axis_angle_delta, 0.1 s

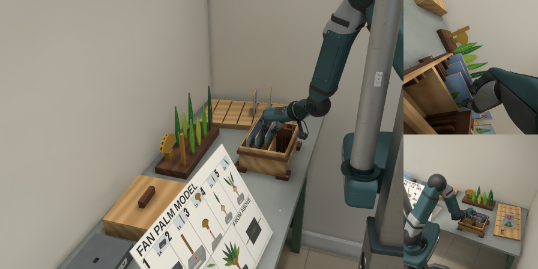R 332 425 118, 49 18 -86, 10 96 26, 2, tips 15 37 124, 21 53 126, 4 54 125. Base. Camera -934 315 833, 83 24 -50, 24 -97 -5

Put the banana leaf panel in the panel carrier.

position: 0.0 0.0 0.0; gripper: 0.5; thumb: 0.0 -0.1 0.0; index: 0.0 0.1 0.0; middle: 0.0 0.1 0.0
base: 0.0 0.0 0.0
